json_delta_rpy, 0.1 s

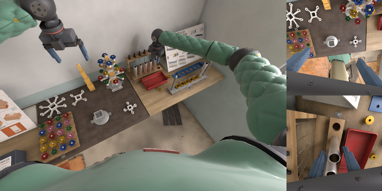R 876 -192 144, 0 0 -100, -72 -70 0, 40. L 588 253 464, 0 0 -100, 0 -100 0, 110. Base. Camera 135 -6 841, 52 -6 -85, -12 -99 0

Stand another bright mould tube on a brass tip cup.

{"right": {"position": {"x": 0.2, "y": -0.1, "z": -1.0}}}
